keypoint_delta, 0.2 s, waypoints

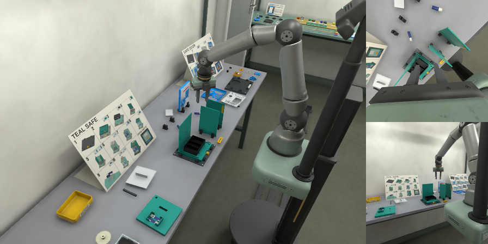R 120 748 1162, 0 100 0, 96 0 29, 36. Camera 989, 2 61 79, 100 -3 0

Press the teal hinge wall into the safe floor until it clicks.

R517499519503500490497500507
